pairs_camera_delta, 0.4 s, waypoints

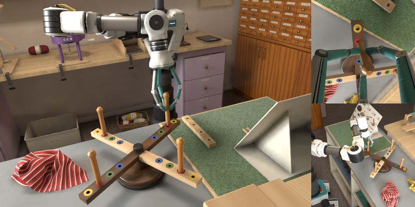R 41 14 867, 13 96 25, 32 20 -93, 10, tips 0 -12 198, 9 6 198, -10 6 198. Base. Camera 588, -6 -89 -46

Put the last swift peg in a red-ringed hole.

position x=-1 y=-6 z=-3 rotation rx=+0.0 ry=+0.0 rz=+0.0 grip=+3 thumb thumb_x=+0 thumb_y=+15 thumb_z=-5 index index_x=-26 index_y=-12 index_z=-12 middle middle_x=+26 middle_y=-13 middle_z=-12
